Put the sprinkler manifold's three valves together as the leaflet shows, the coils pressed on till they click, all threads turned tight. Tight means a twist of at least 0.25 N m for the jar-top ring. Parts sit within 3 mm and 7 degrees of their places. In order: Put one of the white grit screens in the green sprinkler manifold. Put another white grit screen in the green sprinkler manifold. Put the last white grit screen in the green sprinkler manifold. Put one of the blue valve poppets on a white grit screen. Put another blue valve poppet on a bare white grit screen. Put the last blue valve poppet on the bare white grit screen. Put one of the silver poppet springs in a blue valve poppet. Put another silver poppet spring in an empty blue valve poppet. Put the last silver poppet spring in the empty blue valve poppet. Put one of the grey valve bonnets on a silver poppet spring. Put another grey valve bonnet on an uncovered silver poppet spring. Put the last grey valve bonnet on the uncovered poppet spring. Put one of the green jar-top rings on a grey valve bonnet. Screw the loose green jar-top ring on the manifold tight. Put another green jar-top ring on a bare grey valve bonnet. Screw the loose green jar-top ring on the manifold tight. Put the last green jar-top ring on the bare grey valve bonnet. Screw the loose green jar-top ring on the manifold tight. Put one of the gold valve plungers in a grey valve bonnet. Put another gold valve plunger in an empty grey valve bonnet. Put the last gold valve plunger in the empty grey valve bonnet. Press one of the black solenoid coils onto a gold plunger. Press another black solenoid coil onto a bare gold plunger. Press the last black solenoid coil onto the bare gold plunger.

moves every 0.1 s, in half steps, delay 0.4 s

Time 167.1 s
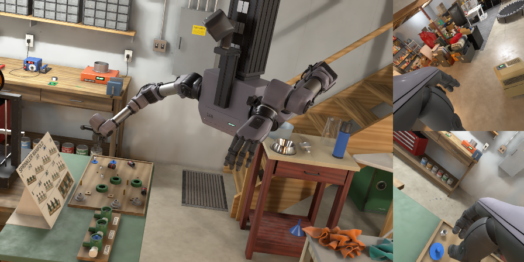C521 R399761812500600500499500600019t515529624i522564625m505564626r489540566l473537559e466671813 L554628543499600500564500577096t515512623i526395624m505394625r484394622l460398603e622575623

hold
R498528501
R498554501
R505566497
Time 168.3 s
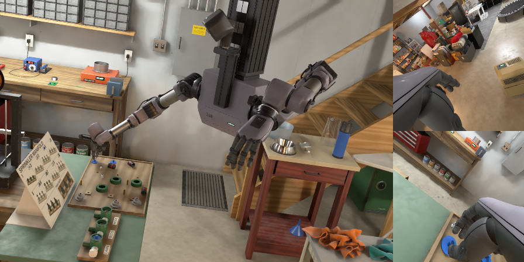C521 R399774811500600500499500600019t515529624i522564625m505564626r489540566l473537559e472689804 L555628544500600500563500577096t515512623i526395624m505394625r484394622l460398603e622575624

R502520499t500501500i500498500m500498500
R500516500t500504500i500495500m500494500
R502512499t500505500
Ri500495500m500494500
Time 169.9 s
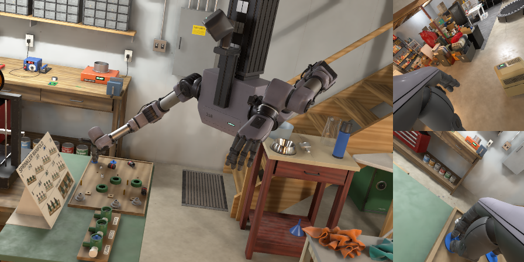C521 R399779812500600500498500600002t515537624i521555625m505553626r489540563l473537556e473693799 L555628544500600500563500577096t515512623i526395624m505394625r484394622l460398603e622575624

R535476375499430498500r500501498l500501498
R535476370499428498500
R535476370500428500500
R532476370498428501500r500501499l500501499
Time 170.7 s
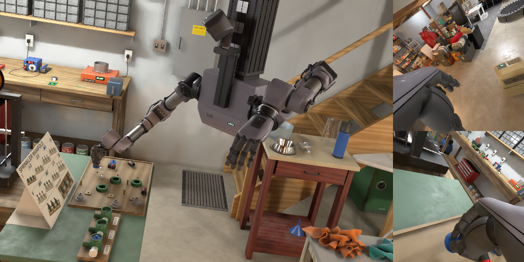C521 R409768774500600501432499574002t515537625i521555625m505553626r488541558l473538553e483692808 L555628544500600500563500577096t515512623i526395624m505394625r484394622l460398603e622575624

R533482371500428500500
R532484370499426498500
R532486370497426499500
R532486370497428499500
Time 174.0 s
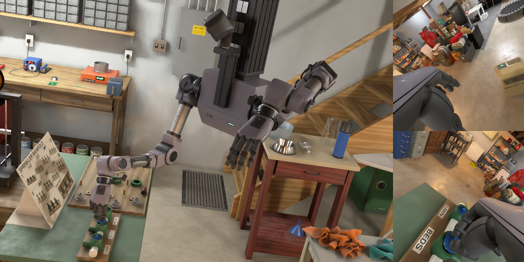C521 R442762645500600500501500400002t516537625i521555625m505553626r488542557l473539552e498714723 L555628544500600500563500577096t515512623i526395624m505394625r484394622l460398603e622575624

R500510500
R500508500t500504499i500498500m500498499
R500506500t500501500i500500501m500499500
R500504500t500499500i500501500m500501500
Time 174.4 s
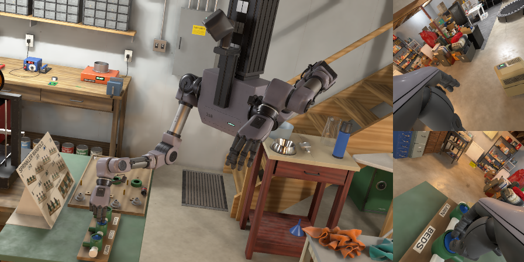C521 R442764645500600500501500400002t516537625i521555625m505552626r488542557l473539552e498714723 L555628544500600500563500577096t515512623i526395624m505394625r484394622l460398603e622575624

hold
Rt500499500i500501499m500501500
Rt500498500i500501500m500502500
Rt500494500i500505500m500506500
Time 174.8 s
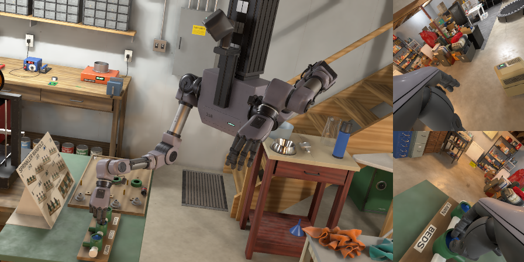C521 R442766645500600500501500400003t516536625i521555626m505553626r488542557l473539552e498714723 L555628544500600500563500577096t515512623i526395624m505394625r484394622l460398603e622575624

Rt499494500m500509499r500499504l500499504
Rt499493500m500509500r500499505l500499505
Ri500504500m500509500r500499506l500499505
Rt499491501i500505501m500509502r500499505l500499504
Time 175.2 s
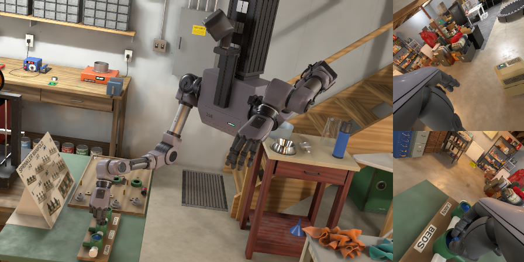C521 R442766645500600500501500400005t516536625i521557625m505554626r488542557l473539552e498714723 L555628544500600500563500577096t515512623i526395624m505394625r484394622l460398603e622575624

R498496501498498501500t499488501i501507500m500512502
R489478512496494500500t499487502i501508501m500512503
R474464534492488503500t499489501i501508500m500510502
R446472568484476505500t500496501i500501500m500500501
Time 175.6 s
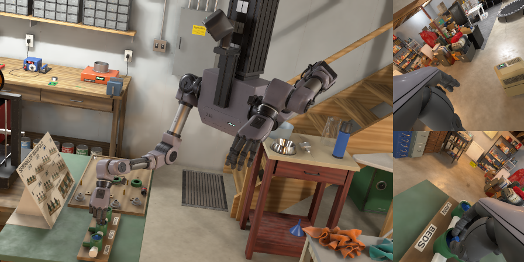C521 R442766645500600500501500400007t516536623i521559625m505557623r489541562l473538557e498714723 L555628544500600500563500577096t515512623i526395624m505394625r484394622l460398603e622575624

R433496598478466507500t500505500i500497500m500495500
R435518623481466503500t501507500m500494500
R449528631486472500500m500496500
R464532633493478497500m500498500
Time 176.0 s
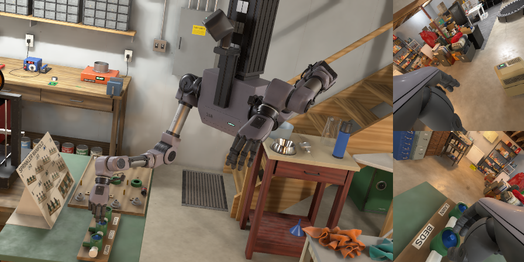C521 R440761647499600497505497400030t514523625i522567625m505570625r489540566l473537559e496715727 L555628544500600500563500577096t515512623i526395624m505394625r484394622l460398603e622575624

R474532633500484496500t500501500
R480532635503488493500
R483528635503488493500
R482520638504490495500
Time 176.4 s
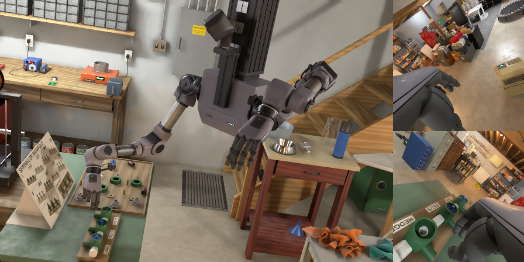C521 R427763670498599485527486405021t515529624i522564625m505565626r489540566l473537559e480713751 L555628544500600500563500577096t515512623i526395624m505394625r484394622l460398603e622575624

R481512636504492495500
R478500636504492495500
R477492637505492497500
R480488639
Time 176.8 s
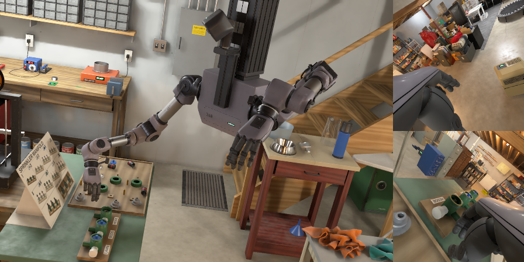C521 R423769697503599485537485408020t515529625i522564625m505564626r489540566l473537559e472707773 L555628544500600500563500577096t515512623i526395624m505394625r484394622l460398603e622575624

R488492636505498497500
R497496638506502494500
R504500635507504493500
R508500638507506493500
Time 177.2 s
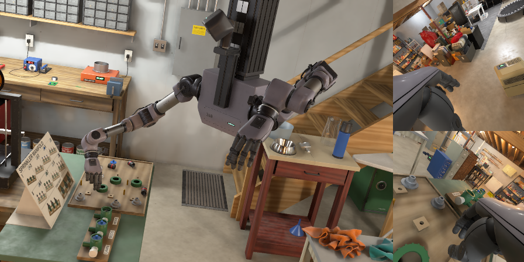C521 R419770726506599488542487410020t515529625i522564625m505564626r489540566l473537559e466694791 L555628544500600500563500577096t515512623i526395624m505394625r484394622l460398603e622575624

R510500637508506495500
R510494641506508498500
R511490638507512503500
R512492640507516507500
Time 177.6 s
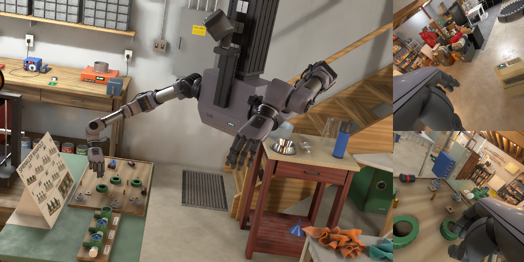C521 R418769754509599492540489409020t515529625i522564625m505564626r489540566l473537559e463679804 L555628544500600500563500577096t515512623i526395624m505394625r484394622l460398603e622575624

R519498636507518510500
R528510635507522510500
R527518626507520510500
R518528598504514507500
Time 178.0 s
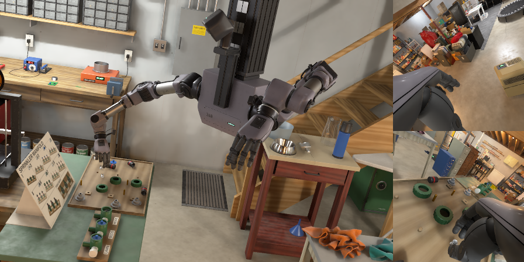C521 R420768783509599496534493406020t515529625i522564625m505564626r489540566l473537559e461666811 L555628544500600500563500577096t515512623i526395624m505394625r484394622l460398603e622575624

R506532565
R502524529
hold
hold
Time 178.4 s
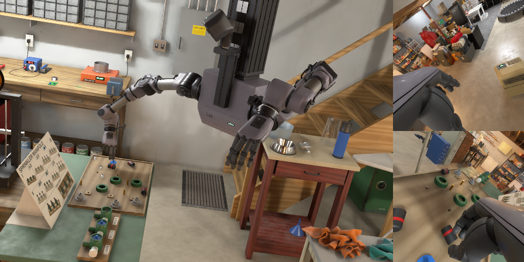C521 R424769810501600499521499402020t515529625i522564625m505564626r489540566l473537559e463661816 L555628544500600500563500577096t515512623i526395624m505394625r484394622l460398603e622575624

hold
hold
hold
R500510500
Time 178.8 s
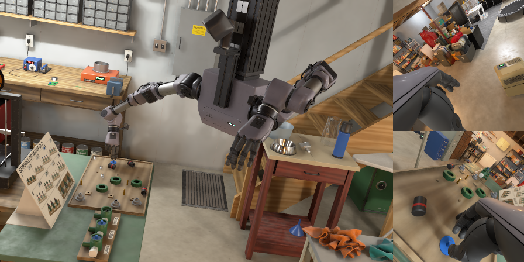C521 R425773819500600500519500402020t515529625i522564625m505564626r489540566l473537559e466670814 L555628544500600500563500577096t515512623i526395624m505394625r484394622l460398603e622575624

R500518500
R502524499
R500522500t500502500i500499500m500498500
R502518499t500505500i500495500m500494500
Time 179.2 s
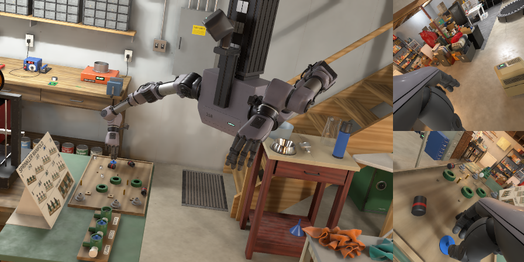C521 R425774819500600500519500402020t515529625i522564625m505564626r489540566l473537559e466670814 L555628544500600500563500577096t515512623i526395624m505394625r484394622l460398603e622575624

R501510497t500505500
R500504500t500505500i500495500m500494500
Rt500505500i500495500m500494500
Rt500505500i500495500m500494500
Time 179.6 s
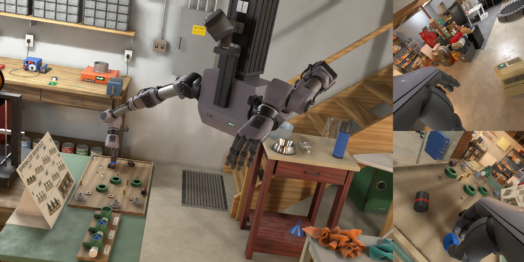C521 R425778819500600500519500402018t515530625i522564625m505563626r489540566l473537559e466676810 L555628544500600500563500577096t515512623i526395624m505394625r484394622l460398603e622575624

Rt500505500i500495500m500494500
Rt500502499i500499499m500498499
Rt500507498i500497499m500497498r500500499l500501499
Rt501509496i500496498m500497497r500500497l500500498
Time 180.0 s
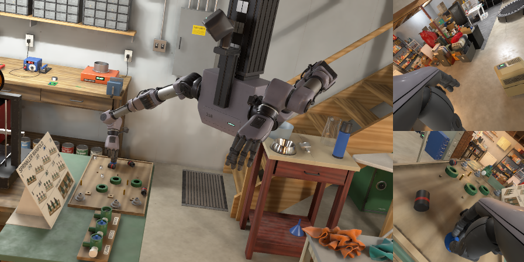C521 R425779819500600500519500402005t515536625i521557625m505555626r489540566l473537559e466678808 L555628544500600500563500577096t515512623i526395624m505394625r484394622l460398603e622575624

Rt501509497m500496498l500500497
R498496501i500495498r500500497
R498472501r500500497l500500498
R498446497l500500498
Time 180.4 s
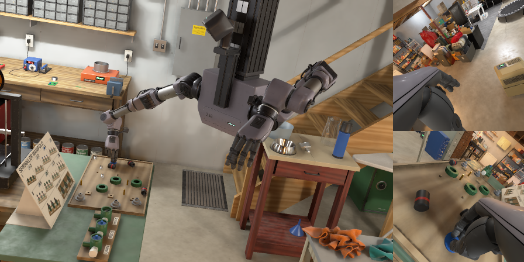C521 R425779819500600500519500402003t515537625i521556625m505554626r489540565l473537559e466677808 L555628544500600500563500577096t515512623i526395624m505394625r484394622l460398603e622575624

R500428471498494494500m500496498r500500497l500500498
R502424430493486485500
R504440392489478479500r500501498l500501498
R506468377486474475500
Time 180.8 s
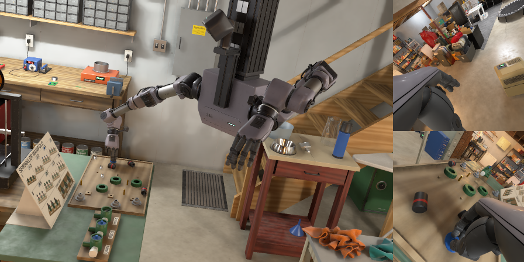C521 R425775819500600500519500402001t515538624i521556625m505553626r489540561l473537556e466675811 L555627543500600500563500577096t515512623i526395624m505394625r484394622l460398603e622575624

R513486365488474474500
R517496368491474479500r500502499l500501499
R520502365495474484500
R522506369494478487500
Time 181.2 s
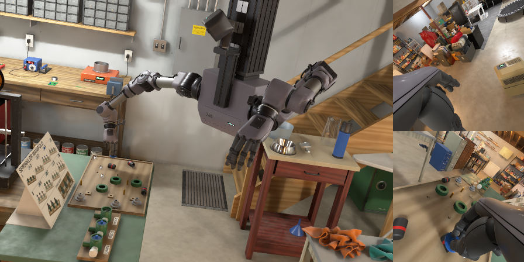C521 R426762803510599496529494405001t515538624i521556625m505553625r489540558l473538553e460656815 L555628544500600500563500577096t515512623i526395624m505394625r484394622l460398603e622575624

R522506364496482493500
R518504369497486502500
R516502366494488506500
R514500367495488508500
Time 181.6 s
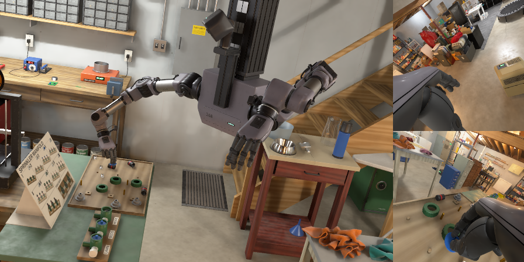C521 R430762776525597495545484412001t515538624i521556625m505553625r488542557l473539552e460662811 L555628544500600500563500577096t515512623i526395624m505394625r484394622l460398603e622575624

R513498365497492509500
R511498366496500512500
R513496365497506514500
R513494365498508516500
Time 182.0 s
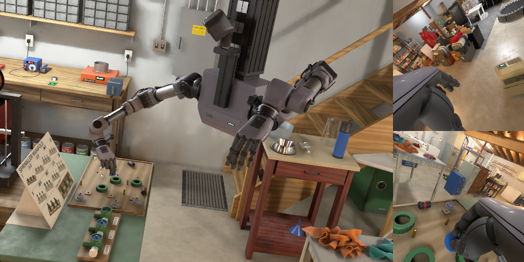C521 R434763748525597495554481418001t515538624i521556625m505553625r488543557l473539552e463676806 L555628544500600500563500577096t515512623i526395624m505394625r484394622l460398603e622575624

R511484366498512516500
R508476366498518516500
R508472369499524517500
R510474372503530515500
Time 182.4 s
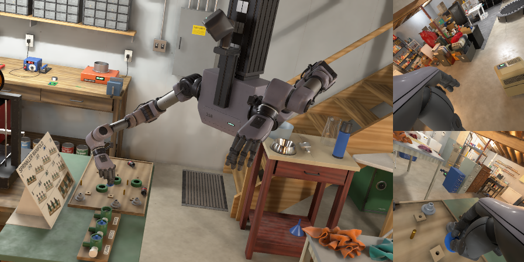C521 R436762721517598493555485418001t515538624i521556625m505553625r488543557l473539552e468692795 L555628544500600500563500577096t515512623i526395624m505394625r484394622l460398603e622575624

R520486384509538511500
R528502396516548506500
R528520418514540503500
R519530438
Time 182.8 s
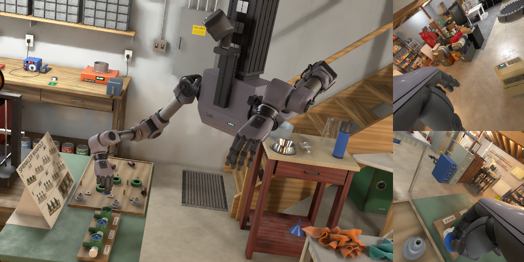C521 R437757694505600492545490411001t515538624i521556625m505553625r488543557l472539552e475707778 L555628544500600500563500577096t515512623i526395624m505394625r484394622l460398603e622575624

R507526467
R505514485
hold
hold
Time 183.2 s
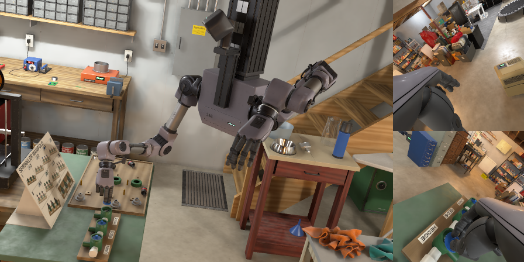C521 R442758674501600499519499402001t515538624i521556625m505553625r488543557l472539552e491717755 L555627543500600500563500577096t515512623i526395624m505394625r484394622l460398603e622575624

hold
hold
hold
R500504500
R499510503
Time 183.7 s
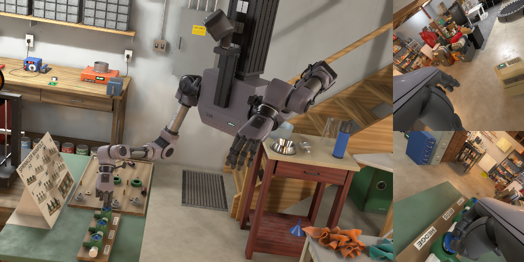C521 R442761671500600500519500402001t515538624i521556625m505553625r488543557l473539552e494718749 L555628544500600500563500577096t515512623i526395624m505394625r484394622l460398603e622575624

R501512502
R500510500
R499510498
R500510500
R501510502
R500510500t500505499i500497499m500498499
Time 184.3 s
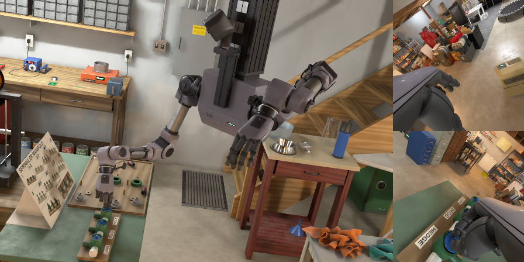C521 R442762671500600500519500402001t515538624i521556625m505553625r488543557l472539552e494718749 L555628544500600500563500577096t515512623i526395624m505394625r484394622l460398603e622575624

Rt500501500i500499500m500499500
R500504500t500499500i500501500m500501500
R500502500
Ri500501500m500501500
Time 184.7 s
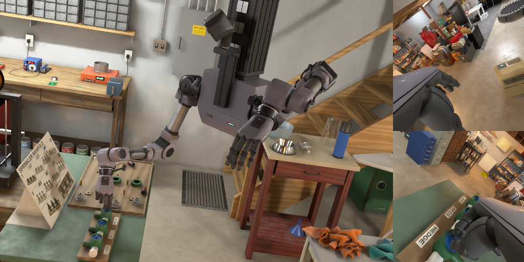C521 R442764671500600500519500402001t515538624i521556625m505553625r488543557l473539552e494718749 L555628544500600500563500577096t515512623i526395624m505394625r484394622l460398603e622575624

Rt500499500i500501500m500501500
Rt500496500i500504500m500504500
Ri500505500m500505500
Ri500503500
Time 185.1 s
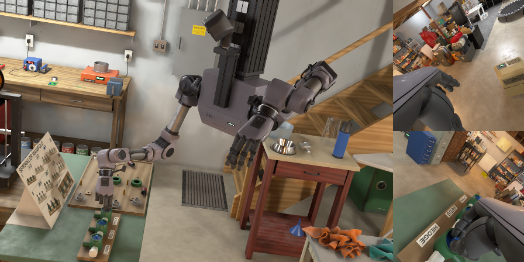C521 R442766671500600500519500402004t515537625i521557625m505554626r488543557l472539552e494718749 L555628544500600500563500577096t515512623i526395624m505394625r484394622l460398603e622575624

R499494506m500503500
R496474519t500492500i501506500m500509500r500499503l500499503
R491464544500498500500t500488500i501508500m500511500r500499505l500499505
R480482582500496500500i500505500m500507500r500499505
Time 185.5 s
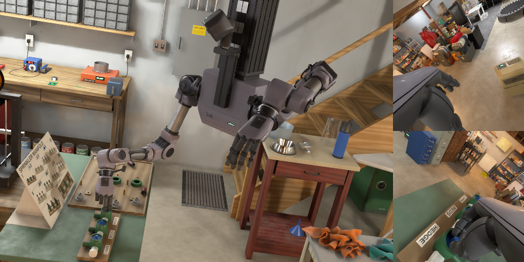C521 R442766671500600500519500402007t515536624i522559625m505556625r488543557l473539552e494718748 L555628544500600500563500577096t515512623i526395624m505394625r484394622l460398603e622575624

R473508613502494499500t500497500r500499505l500499504
R471518628502492499500r500499504
R470520627500492500500t500502500r500499503l500500502
R468520628499494498500
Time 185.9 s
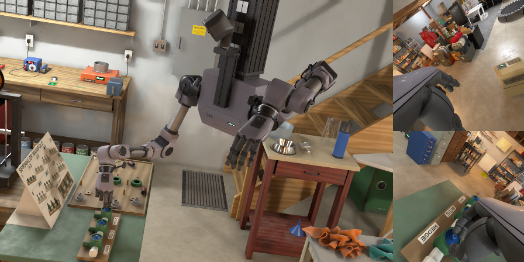C521 R441761675500600500520500402021t515529624i522565625m505564625r488542560l473538555e492718754 L555628544500600500563500577096t515512623i526395624m505394625r484394622l460398603e622575624

R470520627499494498500l500500501
R470518627500494500500
R470520627500492500500
R469520629500492500500
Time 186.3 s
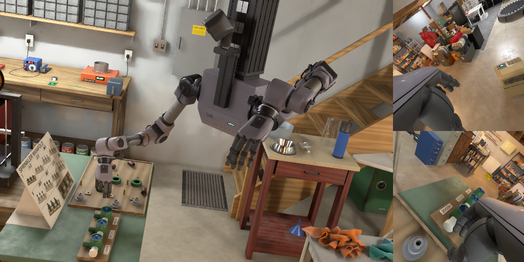C521 R436764700499600500525501403026t515526624i522567625m505567625r489540565l473537559e483710781 L555628544500600500563500577096t515512623i526395624m505394625r484394622l460398603e622575624

R469520629500494500500
R469520629500494500500
R471520624499494498500
R471518624502494499500
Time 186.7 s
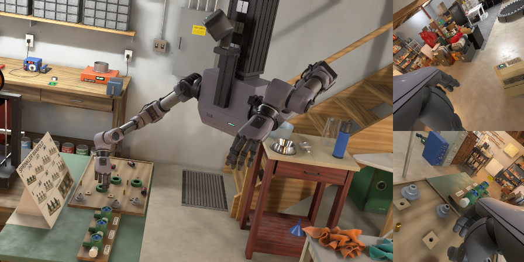C521 R429768726500600500529500404026t515526624i522567625m505567625r489540566l473537559e473691802 L555628544500600500563500577096t515512623i526395624m505394625r484394622l460398603e622575624

R474514614502496499500
R479510590
R485506562500498500500
R494504528
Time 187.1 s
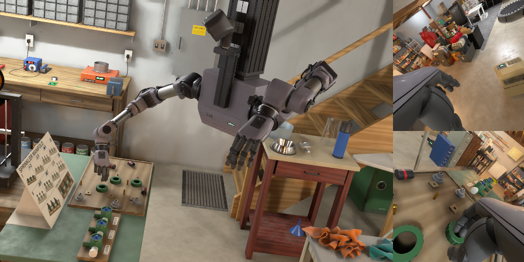C521 R423772752500600500534500406026t515526624i522567625m505567625r489540566l473537559e466675810 L555628544500600500563500577096t515512623i526395624m505394625r484394622l460398603e622575624

hold
R500500500
hold
R500502500
